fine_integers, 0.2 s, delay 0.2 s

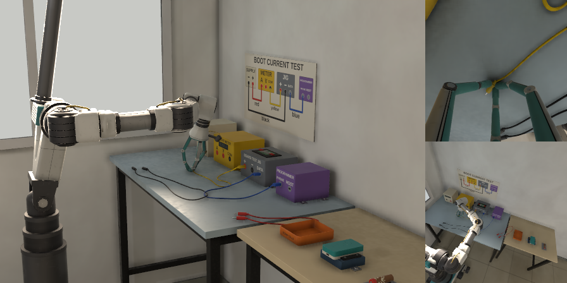R 634 148 13, -17 23 -96, -90 -42 6, 3, tips 0 -17 198, 3 1 199, -4 1 200. Base. Camera -212 -2165 695, 37 90 -22, 93 -38 0
63380,14841,1284,-25322,16315,4171,345,0,-1695,19761,326,136,19901,-380,85,19957,0,0,0

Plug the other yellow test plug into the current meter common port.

63605,14759,6131,-24249,17673,4096,1733,0,-392,19360,-1771,-963,18902,1824,-1069,18856,6,6,-1
